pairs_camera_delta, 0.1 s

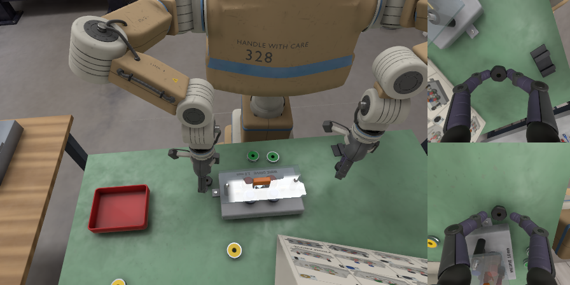R -20 103 778, 5 57 82, 15 -82 55, 41, tips 0 -29 146, 0 29 147. L 338 63 718, 5 56 82, 50 -73 47, 25, tips 0 21 146, 0 -21 146. Base. Camera 731, -5 -56 -82

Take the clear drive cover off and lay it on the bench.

R: position x=+2 y=-19 z=-29 rotation rx=+0.0 ry=-0.8 rz=-1.3 grip=-13 thumb thumb_x=+0 thumb_y=+4 thumb_z=+0 index index_x=+0 index_y=-5 index_z=+0 | L: position x=+0 y=+0 z=+0 grip=-15 thumb thumb_x=+0 thumb_y=-15 thumb_z=-6 index index_x=+0 index_y=+24 index_z=-10 | base forward=+0 left=+0 turn_left=+0.0
